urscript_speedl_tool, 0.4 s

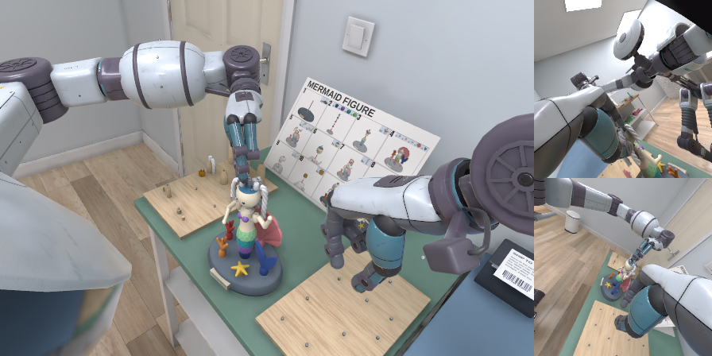R 133 337 267, 1 100 -1, -52 2 86, 8, tips 21 38 153, 23 78 155, 9 54 92. L -18 376 511, 10 82 -56, -13 57 82, 19, tips 21 -32 153, 22 -88 155, 8 -55 93. Camera 609, 5 60 80, 100 -8 0

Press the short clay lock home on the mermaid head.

speedl(in_tool([0.000, 0.000, 0.000, 0.00, 0.00, 0.00]), a=5) # right
rq_move(239) # right
set_thumb([0.000, 0.000, 0.000]) # right
set_index([0.000, 0.000, 0.000]) # right
set_middle([0.000, 0.000, 0.000]) # right
speedl(in_tool([0.000, -0.005, -0.013, 0.04, -0.01, 0.01]), a=5) # left
rq_move(220) # left
set_thumb([0.000, 0.000, 0.000]) # left
set_index([0.003, 0.008, 0.001]) # left
set_middle([0.000, 0.000, 0.000]) # left
